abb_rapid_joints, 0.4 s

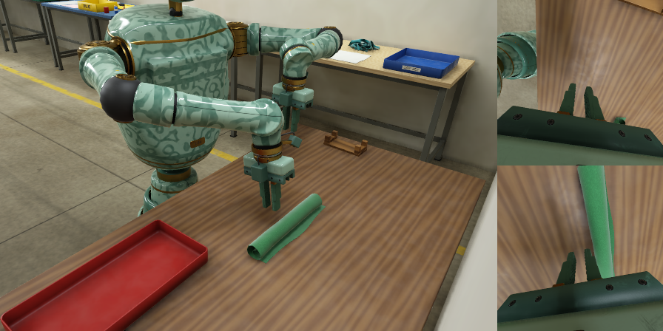R joints 101 24 -103 83 -120 88 -61, 574 -114 47, 15 1 -99, 98 10 15, 18. L joints 101 41 -88 120 130 -112 31, 411 146 115, 0 0 -100, 100 9 0, 18. Torso joints 301. Base. Camera 1047 -684 571, -60 62 -50, 71 70 2
T_ROB_R: MoveAbsJ [101.3,23.8,-102.5,83.1,-119.5,88.2,-61.1], vmax, fine, tool0;
T_ROB_R: g_MoveTo 17.8;
T_ROB_L: MoveAbsJ [101.1,40.9,-88.3,120.0,129.8,-112.0,31.0], vmax, fine, tool0;
T_ROB_L: g_MoveTo 17.7;
Set_torso [301.0];
Set_base [0.0,0.0,0.0];

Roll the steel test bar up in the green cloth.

T_ROB_R: MoveAbsJ [98.7,20.3,-102.7,74.6,-118.3,86.3,-65.1], vmax, fine, tool0;
T_ROB_L: MoveAbsJ [101.2,40.9,-88.4,120.0,129.8,-112.0,31.0], vmax, fine, tool0;
Set_base [0.2,0.1,0.0];
